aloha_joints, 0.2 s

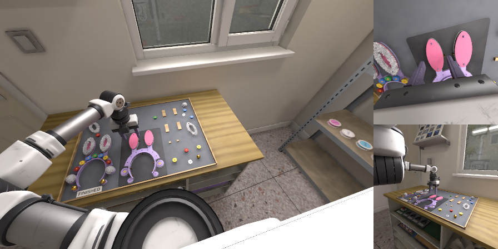R joints -71 96 95 109 86 84 144, 695 142 60, 0 0 -100, -1 -100 0, 54. Torso joints 609. Base. Camera 245 -20 598, 63 -17 -75, -26 -96 0
[-1.247, 1.667, 1.657, 1.897, 1.504, 1.458, 2.508, 0.49, 0.609, 0.000, 0.000, 0.000]

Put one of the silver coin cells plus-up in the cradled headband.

[-1.169, 1.681, 1.639, 1.878, 1.483, 1.472, 2.450, 0.25, 0.609, 0.000, 0.000, 0.000]
